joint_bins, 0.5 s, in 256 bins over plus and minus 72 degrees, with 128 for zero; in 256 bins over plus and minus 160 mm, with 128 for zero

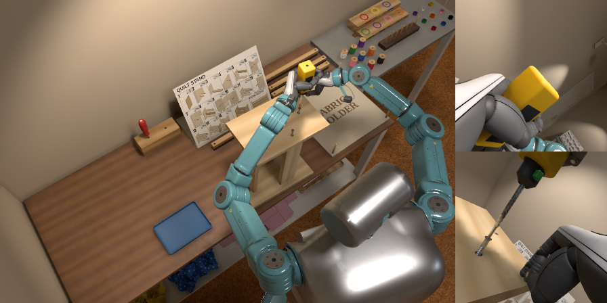R joints 85 35 -66 70 -67 48 151, 622 -102 1206, 15 48 -86, 55 69 48, 0, tips 21 44 80, 18 43 122, 6 44 75. L joints 71 8 -43 92 46 -40 104, 553 -114 1385, -1 -100 6, -100 1 1, 0, tips 18 -39 119, 21 -51 122, 5 -40 119. Torso joints 386. Base. Camera -189 435 2397, 49 -15 -86, -33 -94 -2

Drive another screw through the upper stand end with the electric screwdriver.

128 128 128 128 128 128 128 0 128 128 128 128 128 128 128 128 128 124 128 128 128 127 132 128 0 128 128 128 128 128 128 128 128 128 128 128 128 128
